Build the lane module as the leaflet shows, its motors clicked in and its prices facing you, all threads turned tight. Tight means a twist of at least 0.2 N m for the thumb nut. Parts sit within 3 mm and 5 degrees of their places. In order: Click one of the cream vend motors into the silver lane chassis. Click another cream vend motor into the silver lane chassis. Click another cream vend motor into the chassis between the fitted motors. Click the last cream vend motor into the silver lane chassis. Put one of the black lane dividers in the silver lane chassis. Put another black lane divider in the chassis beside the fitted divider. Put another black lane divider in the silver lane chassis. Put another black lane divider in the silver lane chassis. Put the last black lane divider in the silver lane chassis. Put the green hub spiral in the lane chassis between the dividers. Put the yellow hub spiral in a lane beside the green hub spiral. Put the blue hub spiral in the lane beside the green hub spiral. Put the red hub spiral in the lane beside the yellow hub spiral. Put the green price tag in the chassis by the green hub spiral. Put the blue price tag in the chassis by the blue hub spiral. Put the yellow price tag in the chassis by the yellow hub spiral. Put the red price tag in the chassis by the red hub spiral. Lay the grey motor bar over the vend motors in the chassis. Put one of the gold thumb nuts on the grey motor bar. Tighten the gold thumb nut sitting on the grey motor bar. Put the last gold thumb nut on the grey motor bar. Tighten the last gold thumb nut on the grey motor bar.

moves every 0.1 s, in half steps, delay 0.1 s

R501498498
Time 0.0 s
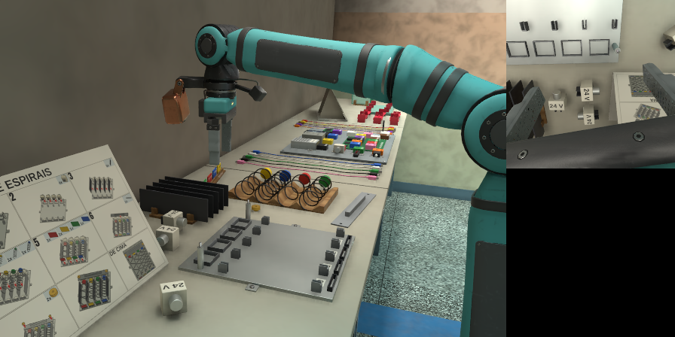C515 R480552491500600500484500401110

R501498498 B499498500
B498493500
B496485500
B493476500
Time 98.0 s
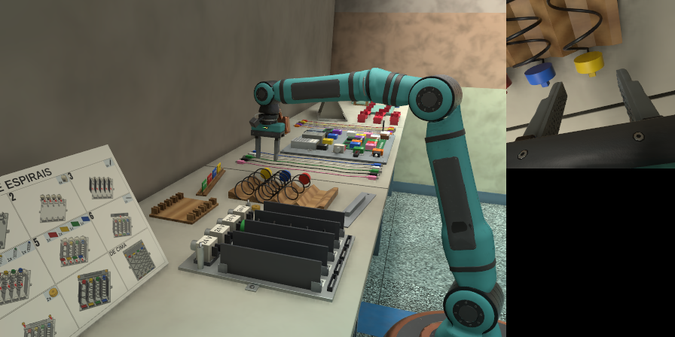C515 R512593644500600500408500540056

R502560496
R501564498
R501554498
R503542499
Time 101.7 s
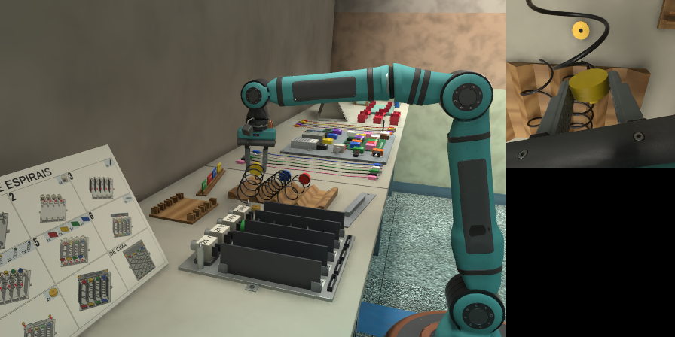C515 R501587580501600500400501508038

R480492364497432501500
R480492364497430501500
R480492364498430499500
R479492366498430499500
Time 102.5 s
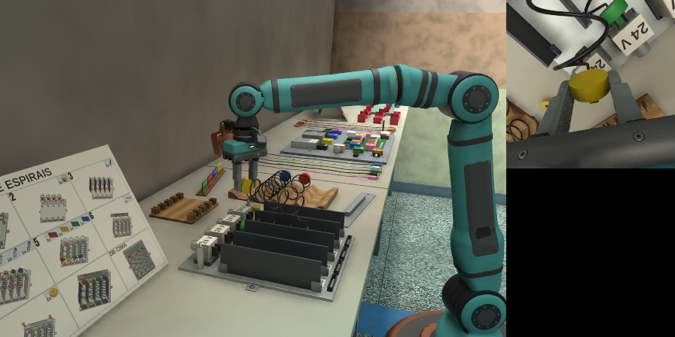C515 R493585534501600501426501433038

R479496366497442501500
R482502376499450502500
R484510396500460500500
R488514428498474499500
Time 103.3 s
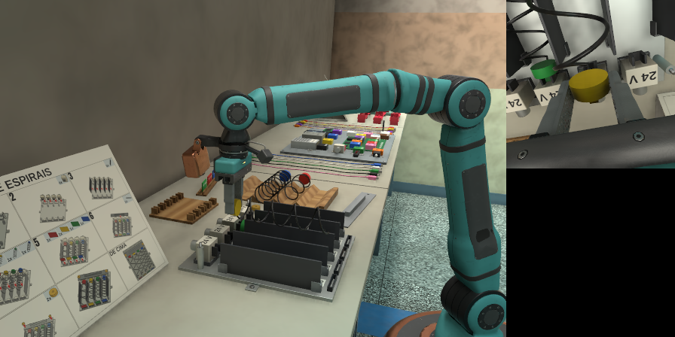C515 R487587501500600500464500407038

hold
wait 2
R502498505
hold
hold
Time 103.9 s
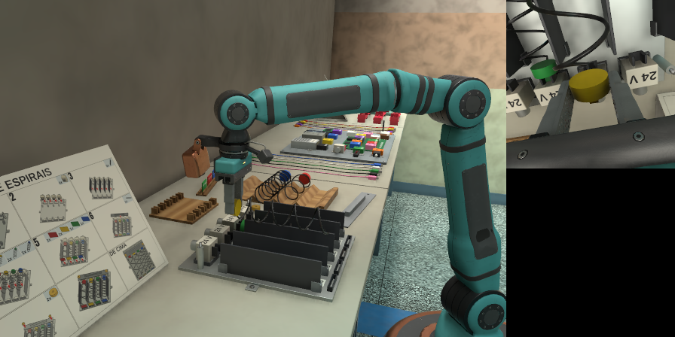C515 R487587501500600500464500407038

hold
hold
R504512502
R504528502
R504548502
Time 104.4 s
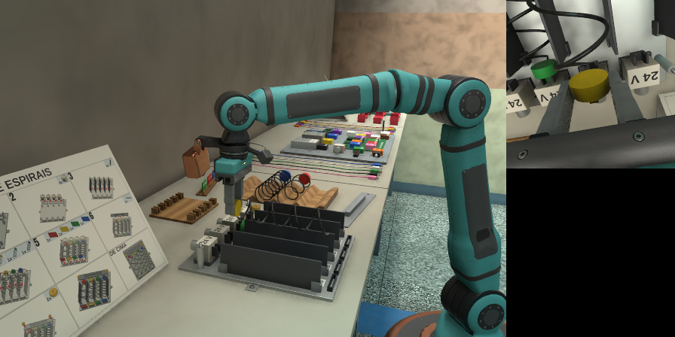C515 R487588502500600500464500407038

R502556501
R501562503
R501560503
R503552503
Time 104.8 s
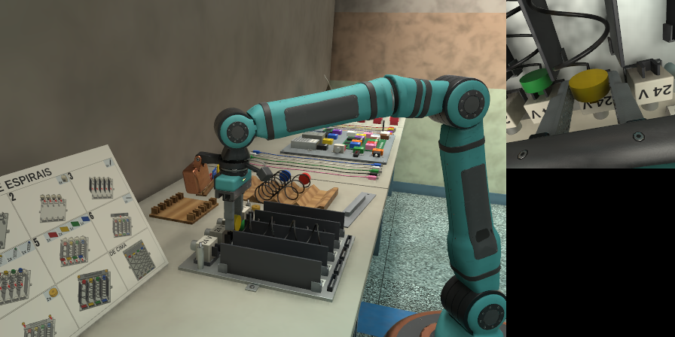C515 R487598502500600500464500407038

R504538502
R504528502
R502520501
R502514501
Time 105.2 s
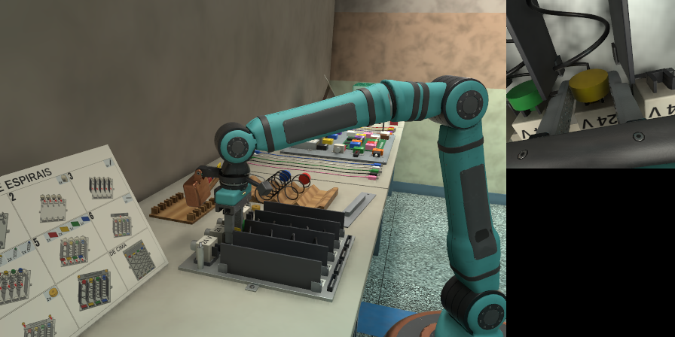C515 R487606502500600500464500407038

hold
hold
hold
R502498501500500500510
R502498501500500500509
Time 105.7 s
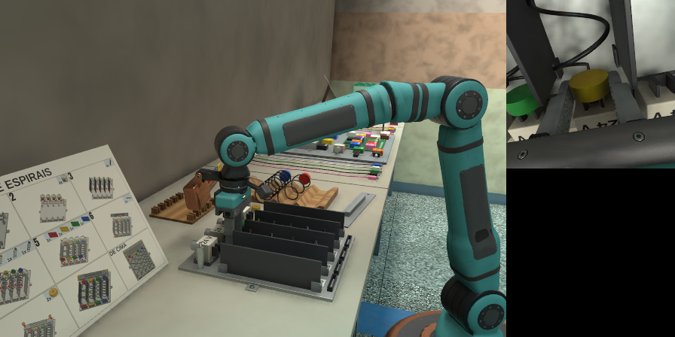C515 R487607502500600500464500407038

hold
hold
R503480503
R503450503
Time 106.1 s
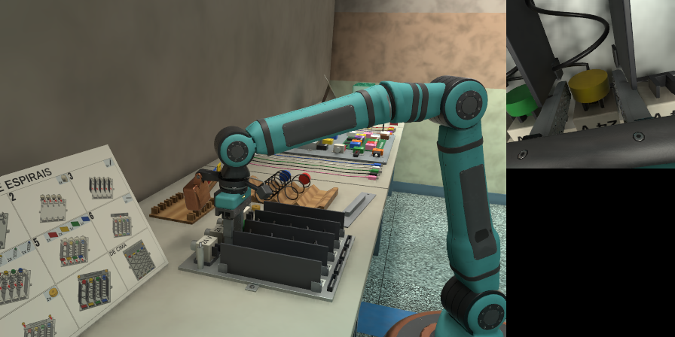C515 R487608502500600500464500407047

R507418516
R513402538
R523410570
R531434599
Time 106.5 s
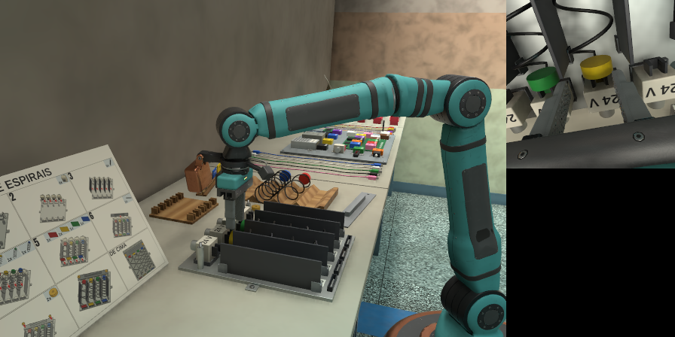C515 R488597504500600500464500407047

R536458618
R539476628
R540488631
R541494631500504500500
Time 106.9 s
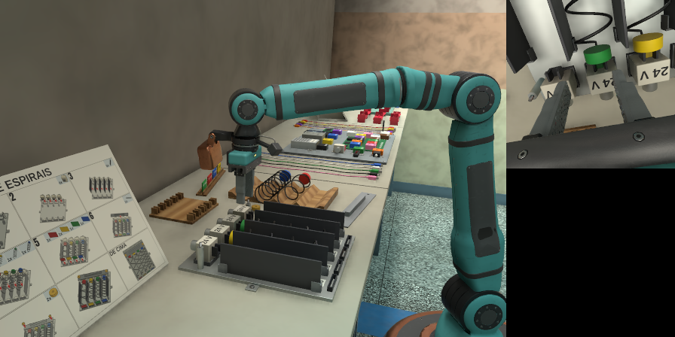C515 R494588525500600500464500407047

R540500631500514500500
R540500631502528501500
R540502629502542501509
R540500629502552501500
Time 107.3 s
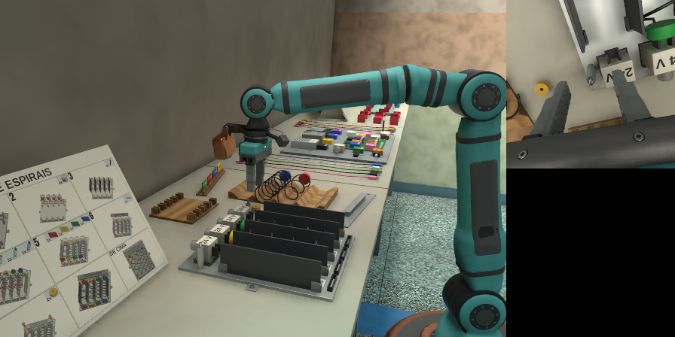C515 R501588547500600499455499411048

R540500629500560500500
R540502631501564498500
R540502631503566499500
R540502631503568499500
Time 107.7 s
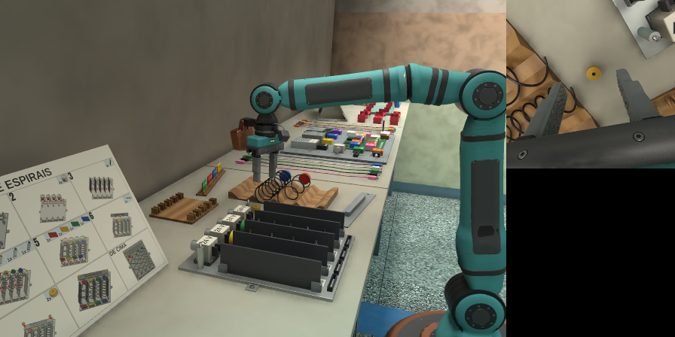C515 R508588570500600499427499432056

R540500629503570499500
R540500629502572501500
R540502629503572499500
R540502629503570499500
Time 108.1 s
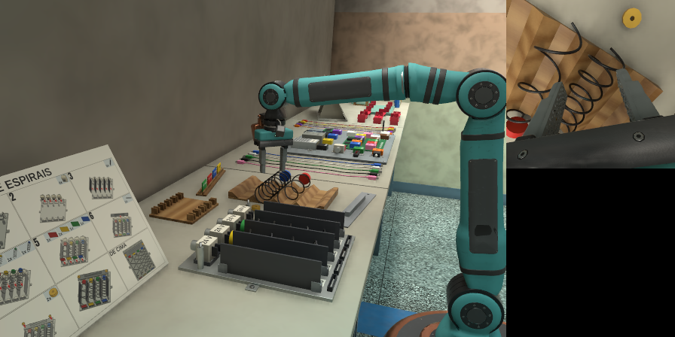C515 R514589589500600499407500462056

R538502630503568499500
R538500630502566501500
R538502630502564501500
R540504629501560498500
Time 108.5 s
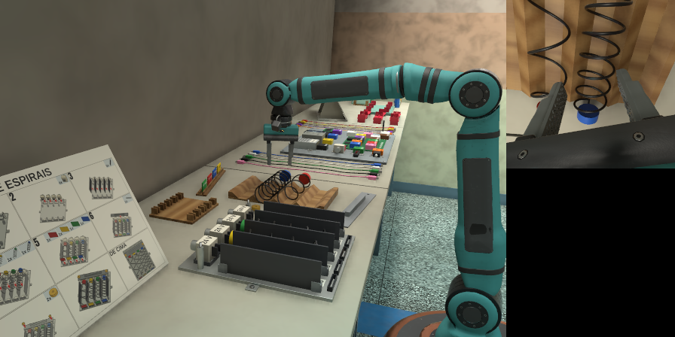C515 R522589614499600499400499507056

R537510616501552498500
R529518598501542498500
R520520567503528499500
R512512535
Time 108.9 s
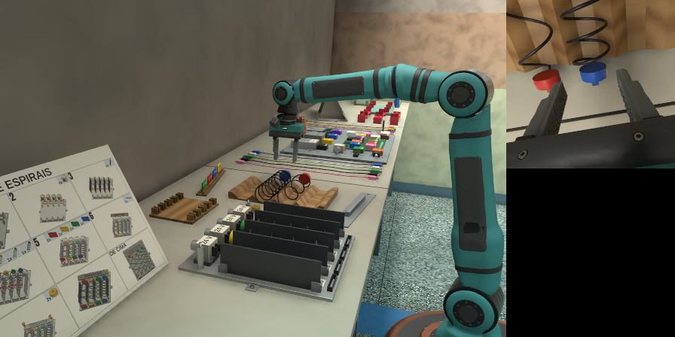C515 R528592634500600499407500537056

hold
hold
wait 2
R502498496
R500498494
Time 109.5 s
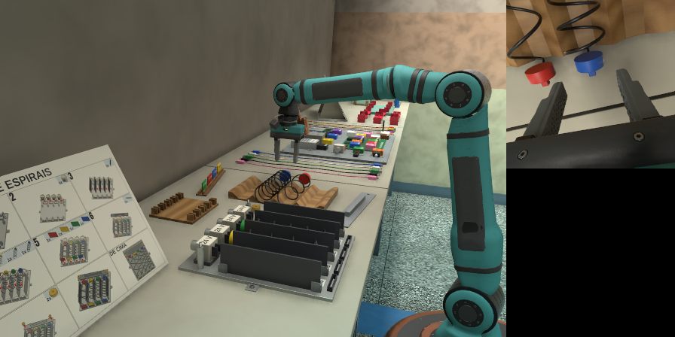C515 R529593637500600500408500540056

hold
hold
hold
R502522496
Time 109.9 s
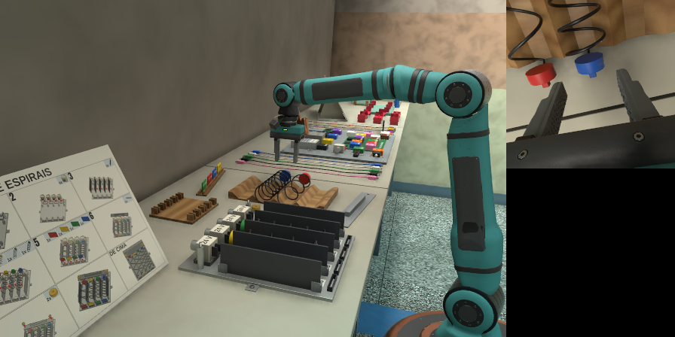C515 R529593636500600500408500540056

R502544496499498502500
R502564496
R501562498
R503554499
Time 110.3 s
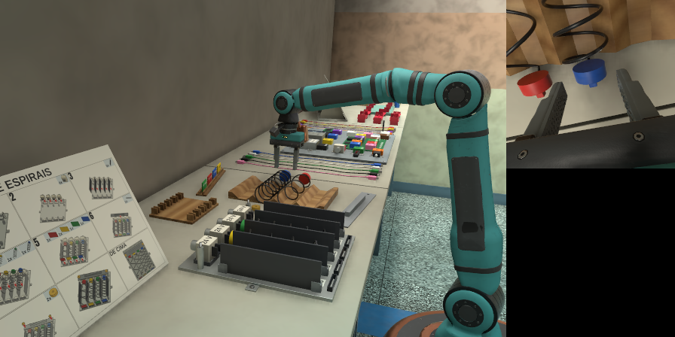C515 R529599636500600500408500539056

R501540498
R503522497
R502508496
hold
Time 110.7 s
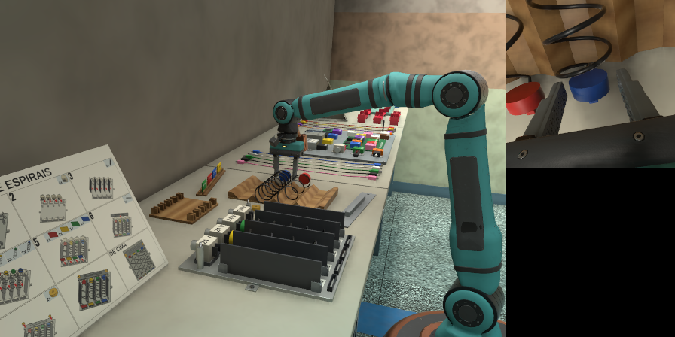C515 R529608636500600500408500539056

hold
R501498498500500500468
hold
hold
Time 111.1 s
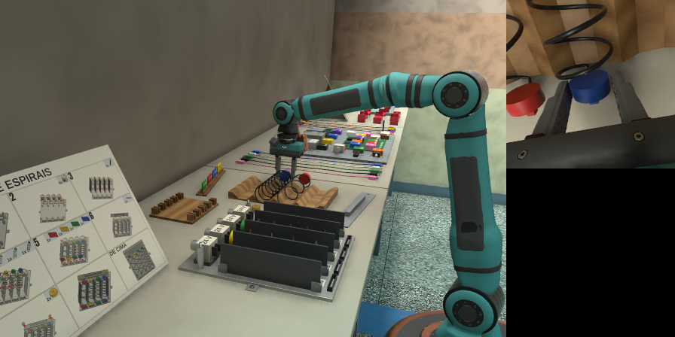C515 R529608636500600500408500539039

R503496499
R503492499500500500490
R503468499500500500490
R499438491500500500490
R494414467
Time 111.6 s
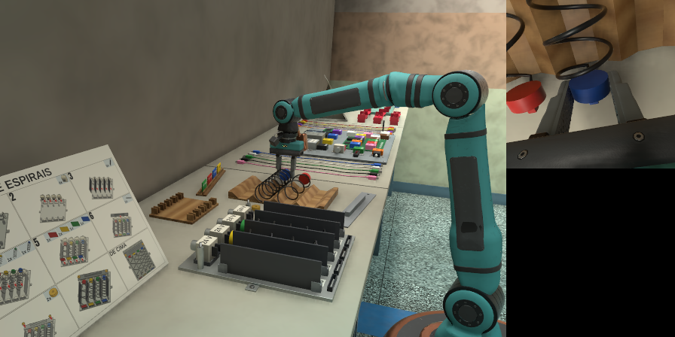C515 R529606636500600500408500539039

R484408438
R476424406
R470442388
R468462377500496500500
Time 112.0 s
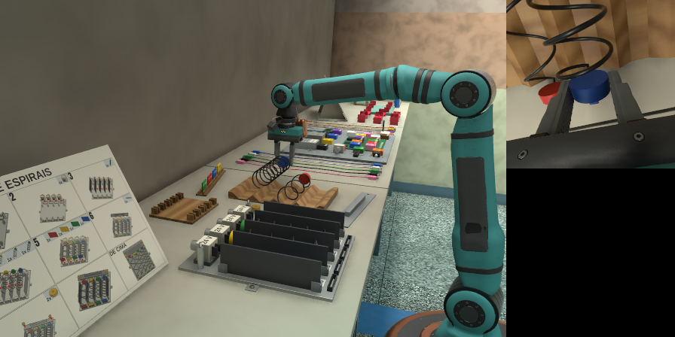C515 R526592625500600500408500539039

R467474374500488500500
R468482372497470501500
R469488371497452501500
R467490370497434501500
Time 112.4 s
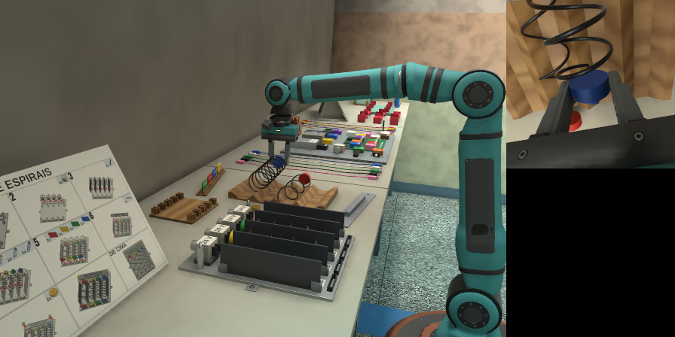C515 R520588604500600501405500530039

R467490370499424502500
R466490372497416501500
R466490372497412501500
R466492372498410499500
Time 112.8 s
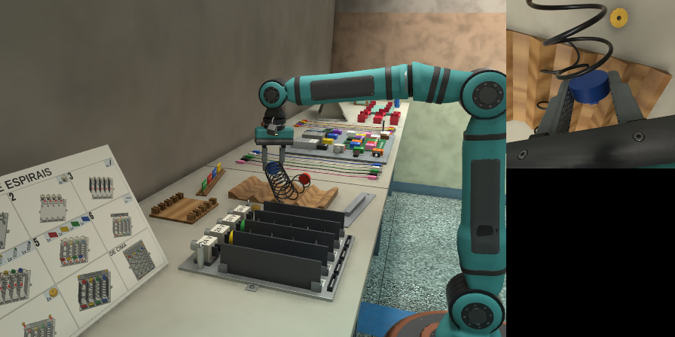C515 R513586582500600500401500485039

R467490370500410500500
R467490370497410501500
R466490372497412501500
R466494372497418501500
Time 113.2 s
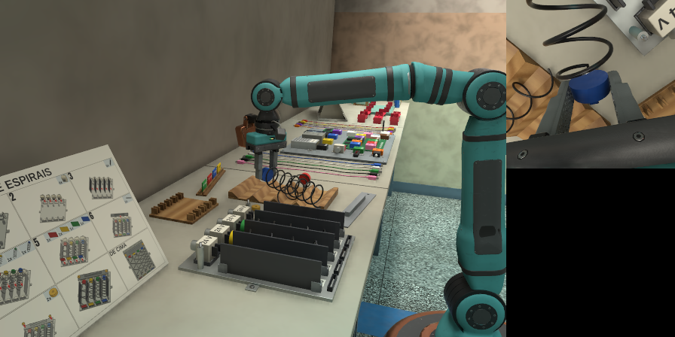C515 R507585560500600501423501436039

R467498374498426499500
R471506391498438499500
R476512415498454499500
R486512449497472501500
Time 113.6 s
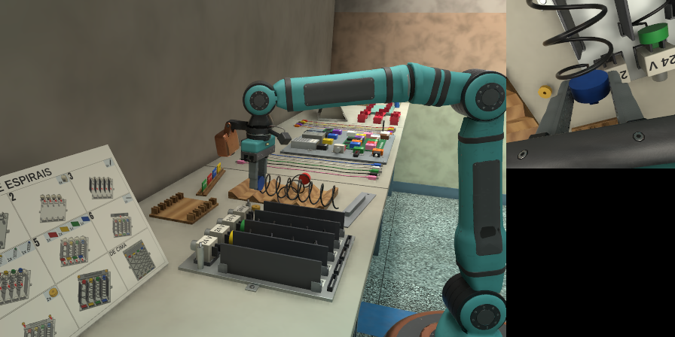C515 R501585540500600501457501410039

R496506477
hold
hold
hold
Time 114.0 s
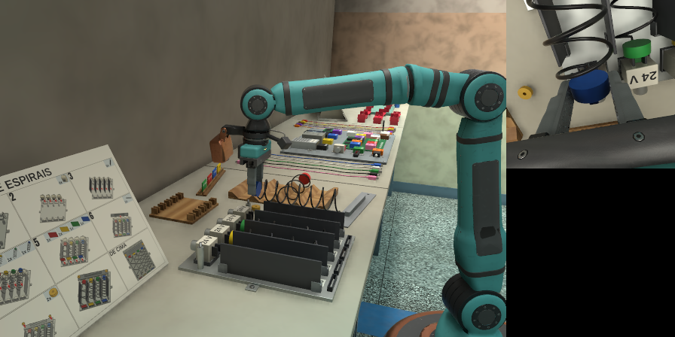C515 R500587535500600500464500407039

hold
hold
hold
R501496503
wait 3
R504514500501500498500
R506530500
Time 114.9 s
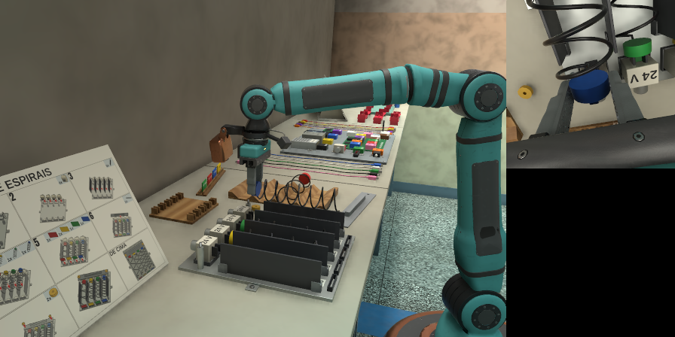C515 R500587535500600500464500407039

R504550500
R504558500
R503562499
R502560501
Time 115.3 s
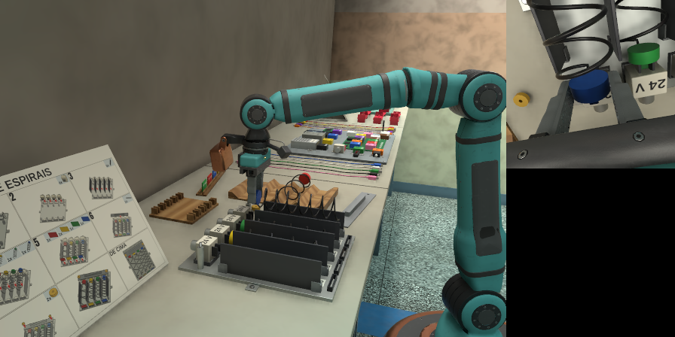C515 R500594535501600500464500407039

R502552501
R504540502
R502530501
R502522501
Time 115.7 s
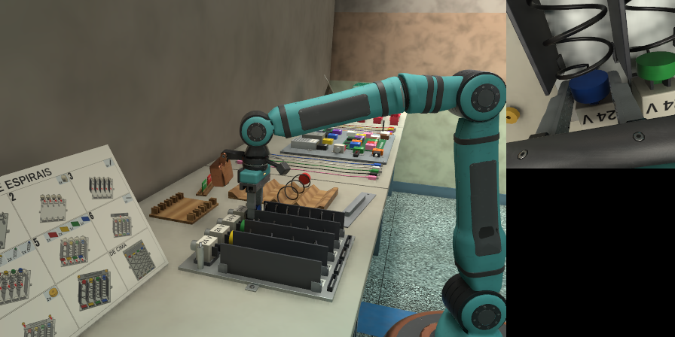C515 R500604535501600500464500407039

R502514501
hold
hold
hold
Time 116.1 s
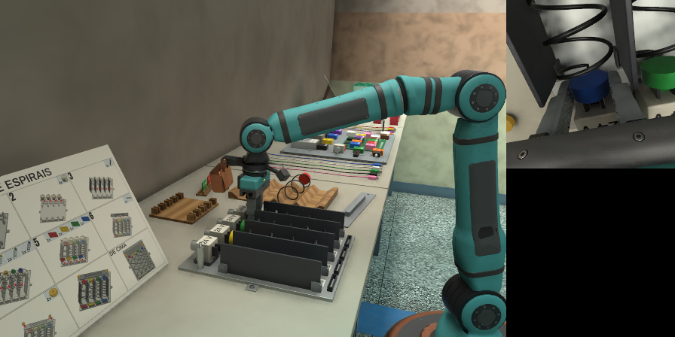C515 R500608535501600500464500407039

R503498499500500500510
R503498499500500500508
hold
hold
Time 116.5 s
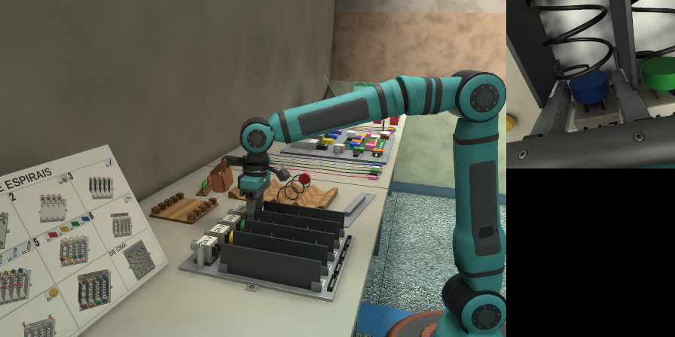C515 R500608535501600500464500407047

R502480501
R502450501
R507420514
R516404535
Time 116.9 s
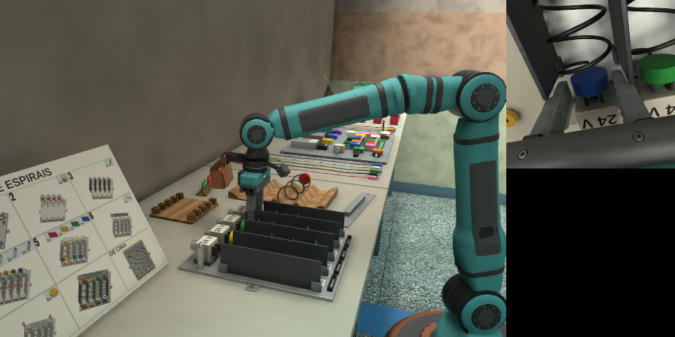C515 R500603535501600500464500407047

R530412564
R545434592
R553460608
R558478618500502500500
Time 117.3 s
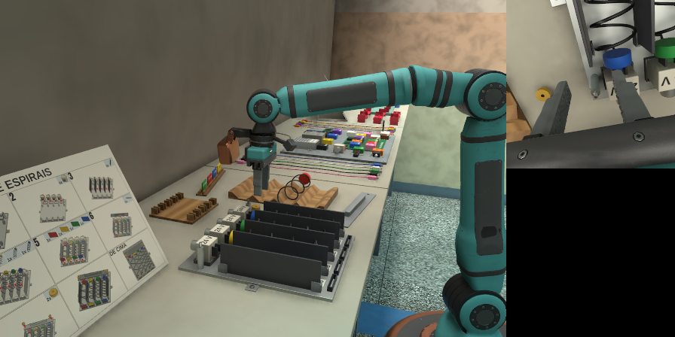C515 R505590546500600500464500407047

R559488621500514500509
R559494621502536501500
R559500621502556501500
R557502620503572499500
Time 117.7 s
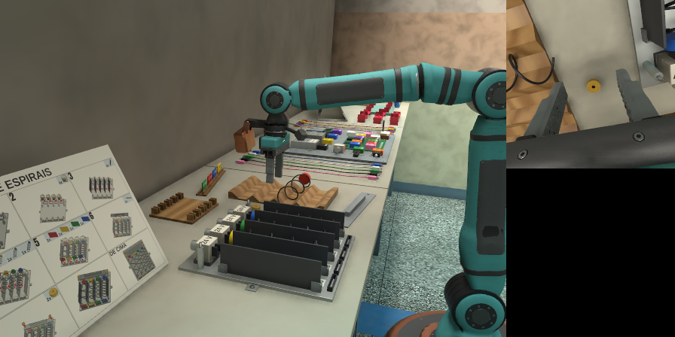C515 R515588567500600499454499411056

R557504620501580498500
R557502620501588498500
R559502621503592499500
R559502621503594499500
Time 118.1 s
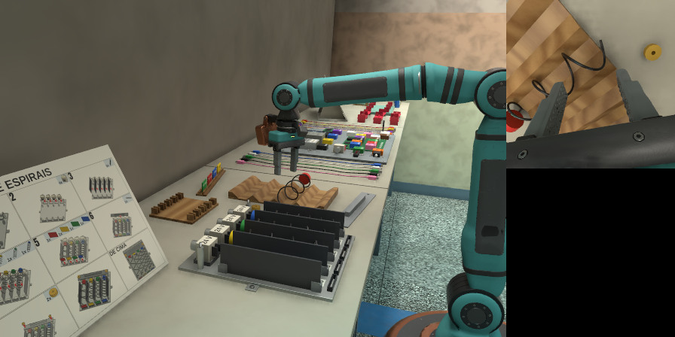C515 R525588588500600499418499443056

R559504621503592499500
R559504621503592499500
R559504621503588499500
R559506621503582499500
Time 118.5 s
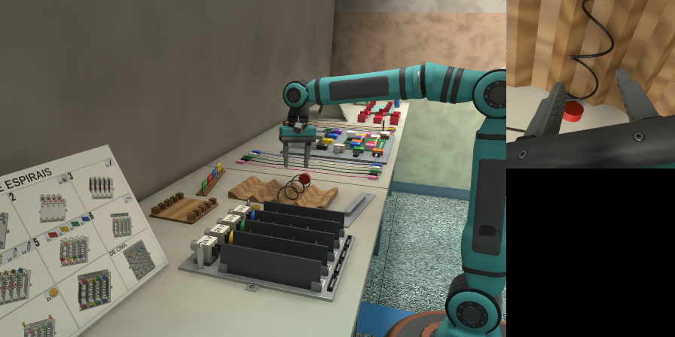C515 R536589609500600499400500495056

R552512610501570498500
R543520591501556498500
R531520562503538499500
R518514531502522501500
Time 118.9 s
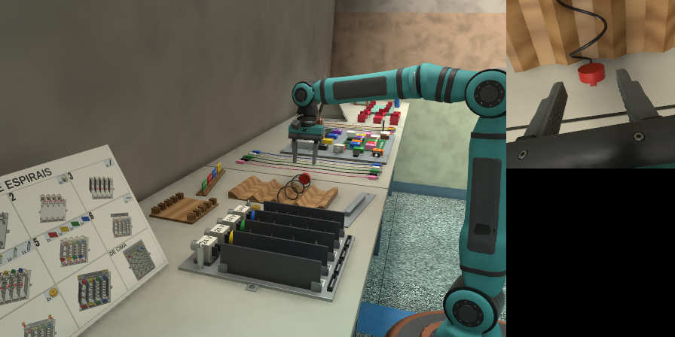C515 R544592627500600499406501534056

R507504509502508501500
hold
hold
hold
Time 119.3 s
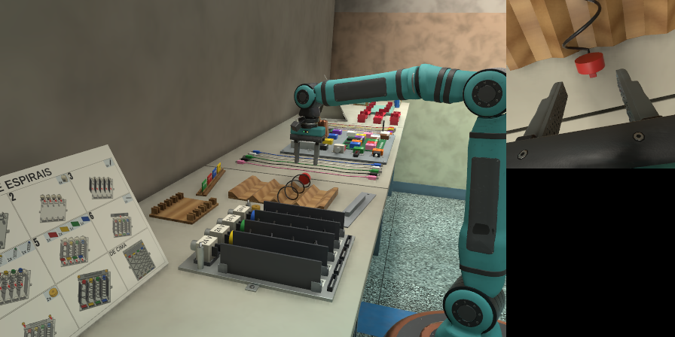C515 R546593630500600499408500540056

hold
R502496496
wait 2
R502522496
R502544496
R502564496
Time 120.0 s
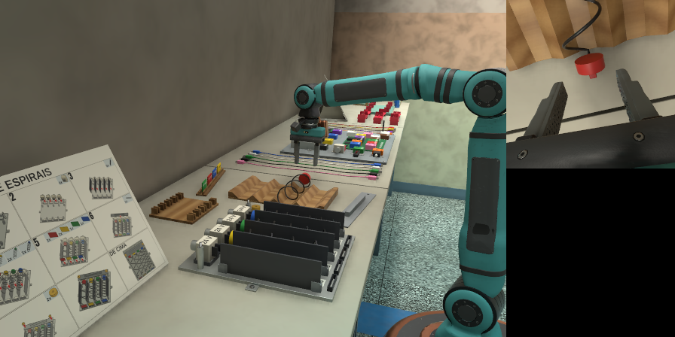C515 R546595629500600500408500540056

R503562499
R503554499
R503542497
R501524498
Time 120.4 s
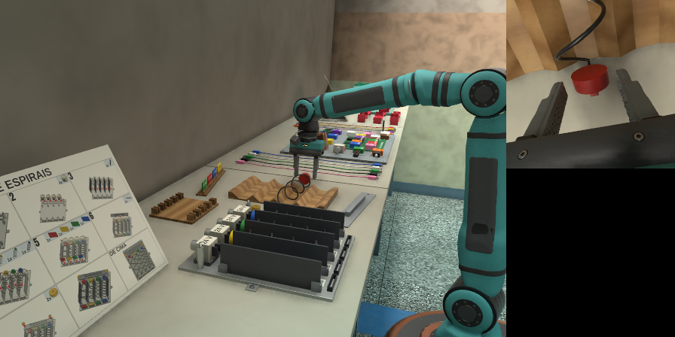C515 R546606629500600499408500540056

hold
hold
hold
R501496498500498500468
hold
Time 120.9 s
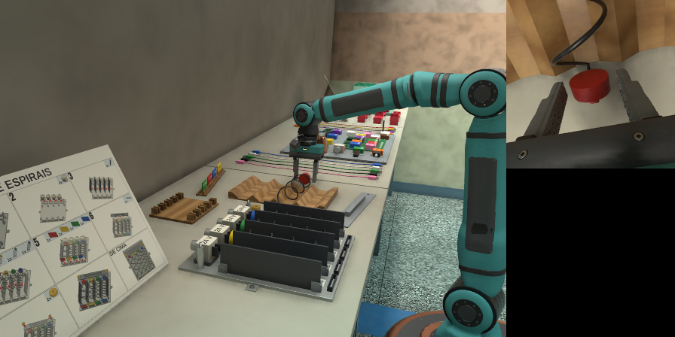C515 R546608629500600500408500540056

hold
hold
R503492497502500501490
R502466496502500501490
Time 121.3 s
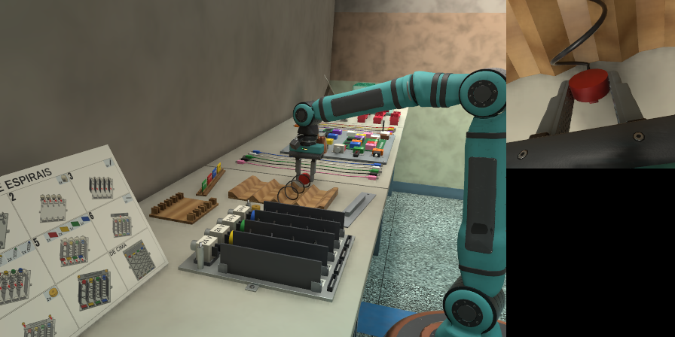C515 R546608629500600499408500539038

R499436491500496500490
R486412464500488500500
R474410436500478500500
R460426402500472500500
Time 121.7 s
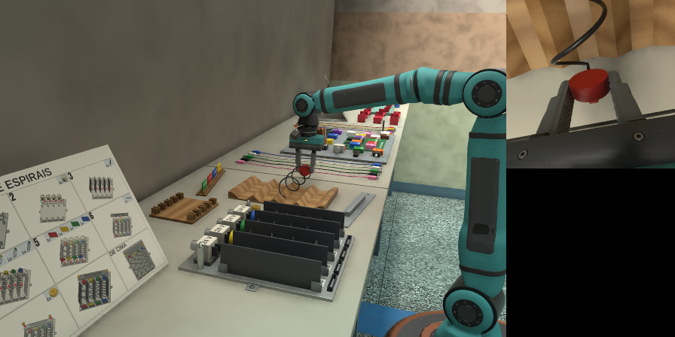C515 R544598626500600500407500536038

R454448386500468500500
R448468377498466499500
R447478375499464502500
R446486372497462501500
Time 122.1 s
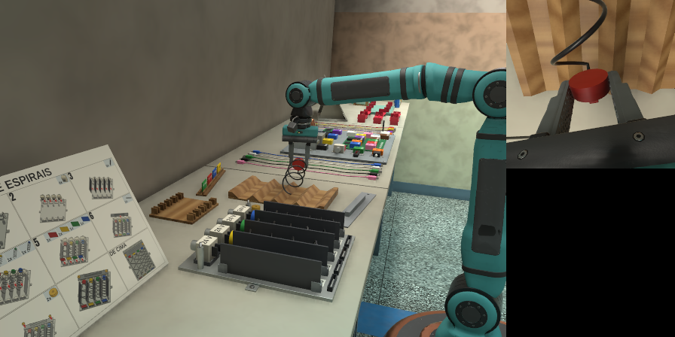C515 R536589608501600501401501517038

R447490370497460501500
R447492370498458499500
R447494370500456500500
R446494372499456502500
